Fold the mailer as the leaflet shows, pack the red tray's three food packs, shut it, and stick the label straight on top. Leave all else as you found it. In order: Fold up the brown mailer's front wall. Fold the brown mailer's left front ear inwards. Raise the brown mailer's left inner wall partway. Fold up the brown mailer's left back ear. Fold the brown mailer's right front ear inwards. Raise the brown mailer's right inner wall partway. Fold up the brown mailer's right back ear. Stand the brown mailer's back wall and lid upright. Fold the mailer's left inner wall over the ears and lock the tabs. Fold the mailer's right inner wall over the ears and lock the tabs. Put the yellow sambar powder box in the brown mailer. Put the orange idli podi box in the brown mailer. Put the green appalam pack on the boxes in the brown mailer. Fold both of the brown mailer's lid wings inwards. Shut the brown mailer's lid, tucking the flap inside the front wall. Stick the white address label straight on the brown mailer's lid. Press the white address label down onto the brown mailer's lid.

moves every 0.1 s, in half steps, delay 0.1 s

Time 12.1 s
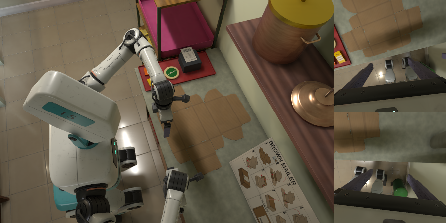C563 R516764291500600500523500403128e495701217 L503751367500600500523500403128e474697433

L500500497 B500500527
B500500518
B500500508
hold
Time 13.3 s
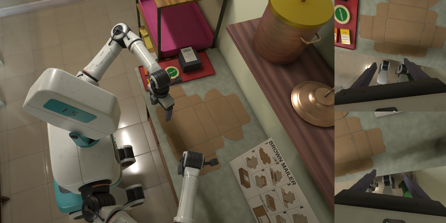C563 R532770309499600499497499400092e511700234 L501762385500600500568500426090e459701444

R577532567501558499460e535500578 L504558572500428500460
R577532567501558499460e532506581 L502558574500426500460
R577532567501558499460 L502560574500426500460
R577532567500558497460 L504560572500428500460e462526527
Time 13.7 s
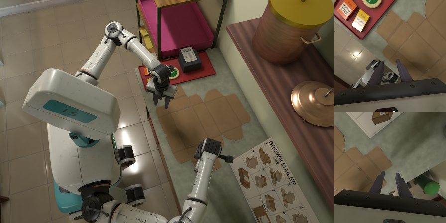C563 R548777323499600500455499411030e519700252 L501774401500600500596500474034e449708453

R577534567500558497500 L504560569500428500476e464520521
R577532567501558499500 L504556561501428499500
R576532566503558497500 L503554545501434499500
R566536558501554496500 L501546527500460500500
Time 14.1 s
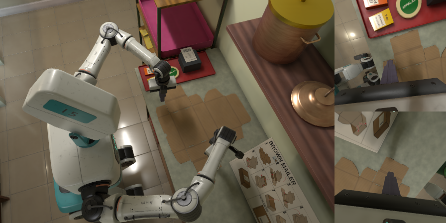C563 R565784337499600500421499438000e524705273 L502787415500600500596500527000e442713458

R555540547500546497500 L500534514
R535538530501528499500 L501516504
R517534514 L500504500
R507520504
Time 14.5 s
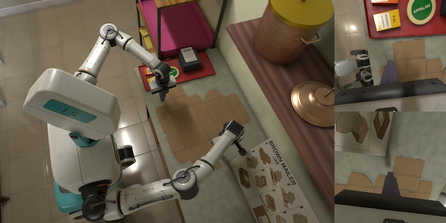C563 R574792345499600500408499462000e524715291 L502794417500600499592500538000e440716459

hold
hold
hold
R501520501 L500522500
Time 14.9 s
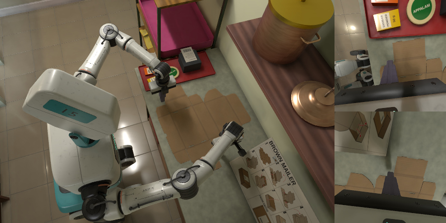C563 R575793346500600500408500462000e524717291 L502793417500600500593500538000e440716459

R501540501 L500542500
R499544501 L501542499
R497530500 L504528499
R490514493500502500500 L509514492
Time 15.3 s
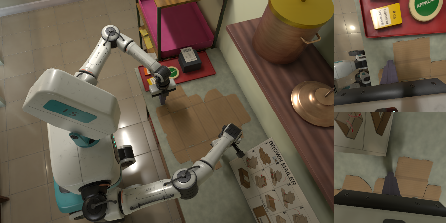C563 R575800346500600500408500462000e524720292 L502800417500600500593500538000e441719459

R483510483499504501500 L513512485500502500500
R480512469499506501500 L517512475499506499500
R481512455500508503500 L520512463497508497500
R483512446499508504500 L517512461499510499500
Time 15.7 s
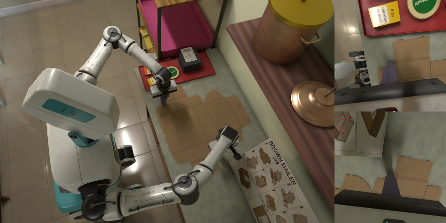C563 R572800343502600501407502464000e525718287 L503800416499600502593500536000e444719458

R485512445497508503500e503484452 L516512456496510499500
R489512455497508503500e499486459 L510512465496508499500
R492510466e499492476 L507510470
R500506477497502503500 L502506479
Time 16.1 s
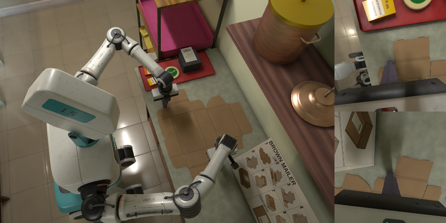C563 R570800335501600501405501470000e526714276 L506800411500600502595499530000e448719456

R504496484500500503500 L493498484
R497470508511500506500 L489476469
R483446539525500509540 L488452448e516474487
R470456566535500510540 L488460422e534468475
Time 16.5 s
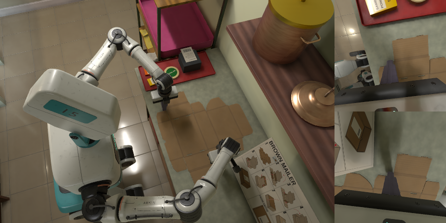C563 R569796335498600507405500470000e525713273 L505797405500600501595500530000e449718455

R461484583537500512540 L484484404
R455500594534500512540 L482496397
R455502594535500510540 L482496399
R460516585537500512522 L485496408
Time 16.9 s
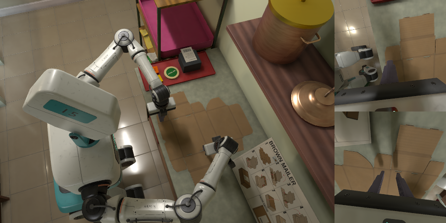C563 R560792353490594533405500470054e526716269 L501793385500600501595499530000e459713448

R468536570534500512500 L486498418
R480550542521500507500 L491498439
R494550514 L493498459
R499540501 L497500480
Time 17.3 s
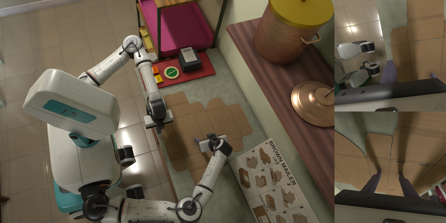C563 R555798365484585551405500470066e527726269 L498792369500600501595499530000e470711438

L501504496
hold
hold
hold
hold
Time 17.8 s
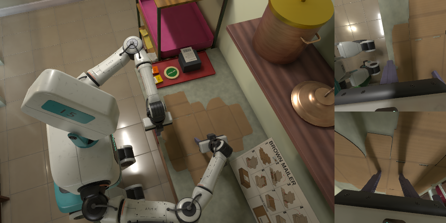C563 R555798365484584552405500470066e527727269 L498792367500600500595499530000e471711436

L506500503
L507502504
hold
hold
hold
